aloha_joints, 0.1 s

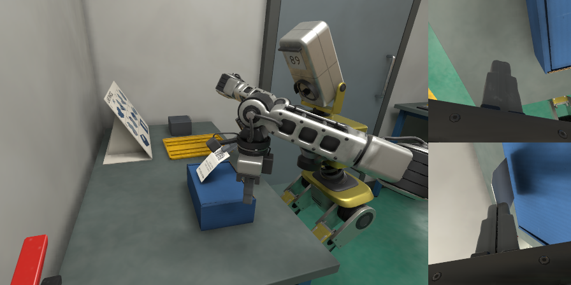R joints 117 0 -89 109 -120 100 17, 423 79 968, 85 2 -53, -53 2 -85, 0. L joints 121 53 -100 93 109 -104 10, 441 278 937, 0 0 -100, -52 -85 0, 0. Torso joints 219. Base. Camera 661 690 1269, -29 -87 -39, -95 30 3
[2.107, 0.920, -1.737, 1.629, 1.911, -1.815, 0.171, 0.00, 2.034, 0.005, -1.546, 1.906, -2.094, 1.741, 0.296, 0.00, 0.219, 0.000, 0.000, 0.000]

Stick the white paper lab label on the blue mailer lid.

[2.107, 0.921, -1.737, 1.630, 1.911, -1.815, 0.171, 0.00, 2.033, 0.009, -1.545, 1.910, -2.095, 1.739, 0.295, 0.00, 0.219, 0.000, 0.000, 0.000]
